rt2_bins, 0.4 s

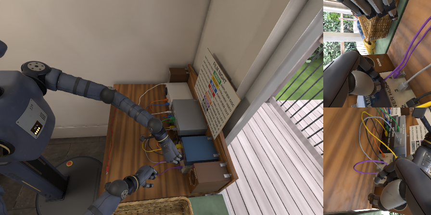R 588 -197 82, 60 -16 -79, 32 95 5, 14, tips 15 26 124, 15 68 125, 6 43 74, -10 40 66, -21 40 59. L 718 -112 105, 65 0 -76, 1 100 0, 0, tips 20 -35 126, 17 -48 125, 6 -44 70, -10 -41 63, -22 -40 56. Base. Camera 532 -439 870, 14 66 -74, 99 -12 9

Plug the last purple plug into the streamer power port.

0 127 128 129 128 128 128 216 128 128 128 128 128 128 128 128 128 128 128 128 128 128 128 132 128 127 128 128 128 255 128 128 128 128 128 128 128 128 128 128 128 128 128 128 128 128 128 128
